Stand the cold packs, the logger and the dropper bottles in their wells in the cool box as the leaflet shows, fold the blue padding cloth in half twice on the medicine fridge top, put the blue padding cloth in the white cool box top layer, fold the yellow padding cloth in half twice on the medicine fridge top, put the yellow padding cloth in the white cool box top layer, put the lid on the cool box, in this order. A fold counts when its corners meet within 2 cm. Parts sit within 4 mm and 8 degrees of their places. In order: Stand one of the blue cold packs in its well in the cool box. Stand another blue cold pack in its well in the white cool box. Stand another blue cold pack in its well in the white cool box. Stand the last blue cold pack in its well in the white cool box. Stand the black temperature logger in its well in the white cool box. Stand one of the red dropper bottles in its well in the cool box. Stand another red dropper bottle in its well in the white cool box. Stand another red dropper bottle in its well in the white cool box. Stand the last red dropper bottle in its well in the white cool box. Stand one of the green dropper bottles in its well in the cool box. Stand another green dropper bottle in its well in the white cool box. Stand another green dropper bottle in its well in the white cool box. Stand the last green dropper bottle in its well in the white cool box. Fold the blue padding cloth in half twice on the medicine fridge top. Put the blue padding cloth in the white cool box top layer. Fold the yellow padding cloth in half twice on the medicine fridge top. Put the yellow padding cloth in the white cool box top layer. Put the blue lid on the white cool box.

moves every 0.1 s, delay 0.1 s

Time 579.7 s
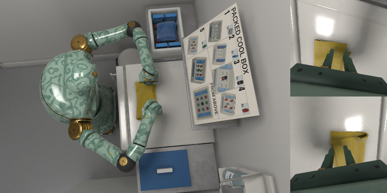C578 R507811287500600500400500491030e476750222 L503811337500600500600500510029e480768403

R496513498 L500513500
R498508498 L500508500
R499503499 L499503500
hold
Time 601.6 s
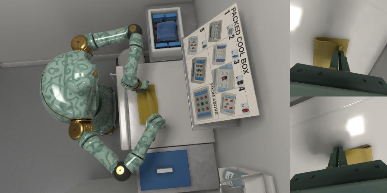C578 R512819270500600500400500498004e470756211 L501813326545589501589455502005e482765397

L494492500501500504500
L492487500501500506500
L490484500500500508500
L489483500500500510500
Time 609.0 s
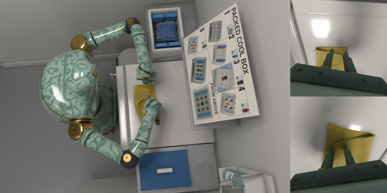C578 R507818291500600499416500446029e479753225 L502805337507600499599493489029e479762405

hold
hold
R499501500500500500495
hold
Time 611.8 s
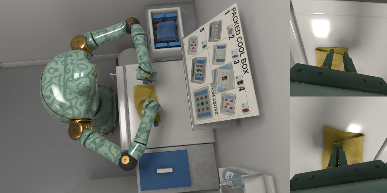C578 R506814289501600500413501450004e477751223 L502805337507600499599493489029e479762405

R497495482500516499500
R497497482500516499500
R497498483501515499500
R498498486501513499500
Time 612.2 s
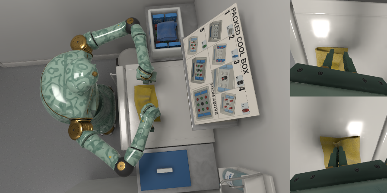C578 R505812282502600500405502470004e472751216 L502805337507600499599493489029e479762405

R498498490500509499500
R499498493499506499500
hold
hold
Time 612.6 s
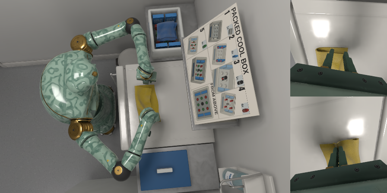C578 R504811277504600500401504484004e469752212 L502805337507600499599493489029e479762405

hold
L500501496
L500503490500499501500
L500505484500498502500
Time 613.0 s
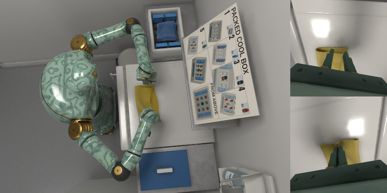C578 R504811277504600500401504485004e469752212 L502805336507600499599493489029e479762405

L500506481500497503500
R499500500501501500500 L499507480500497503500
L499508480500497503500
L500510481500498502500
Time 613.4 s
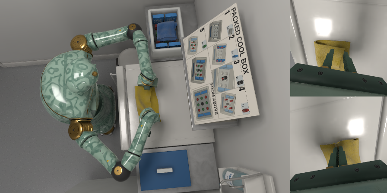C578 R504812277504600501401504485004e469752212 L502808328502600500600498493029e481764397

L500513485500498502500
L500515491
L500515497
L499511500
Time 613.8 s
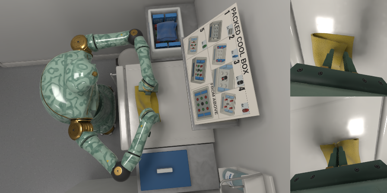C578 R504812277504600501401504485004e469752212 L503813323500600500600500495029e483767391

L499507500
L500504500
L500501500
hold
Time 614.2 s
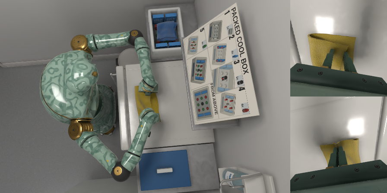C578 R504812277504600501401504485004e469752212 L503817323500600500600500495029e483770391

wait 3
L499501500
hold
L499502500
L500502500
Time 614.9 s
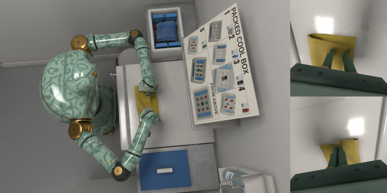C578 R504812277504600501401504485004e469752212 L503817323500600500600500495029e483770391

L500502500
L499502500
L499503500
hold
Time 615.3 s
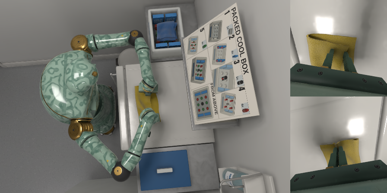C578 R504812277504600501401504485004e469752212 L503818322500600500600500495029e483771391

L499502500
L499502500500500500494
hold
hold
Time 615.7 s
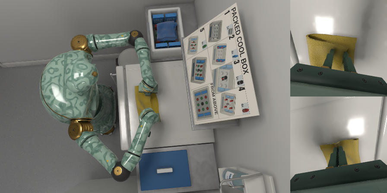C578 R504811277504600501401504485004e469752212 L503819322500600500600500495023e483771391

L500502501
L500502501500500500494
hold
R500499500 L499502500500500500494
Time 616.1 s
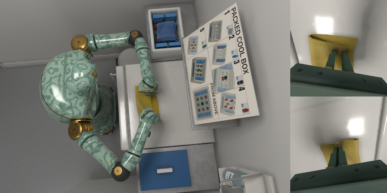C578 R504811277504600501401504485004e469752212 L503819323500600500600500495018e483771391

hold
L500502500500500500493
L500502500500500500493
hold
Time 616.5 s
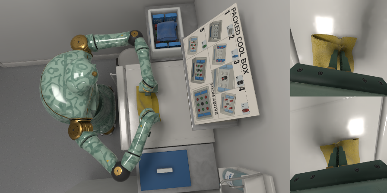C578 R504811277504600501401504485004e469752212 L503819323500600500600500495009e483771391

hold
hold
L500502501
hold
hold
L499502500
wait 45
L500500500
hold
hold
hold
L500499500
hold
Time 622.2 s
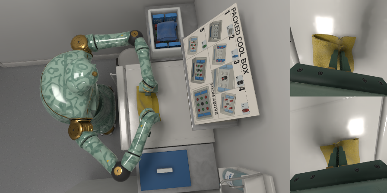C578 R504811277504600501401504485004e469752212 L503818322500600500600500495008e483771391

L499500500
hold
L499500500500500500506
hold
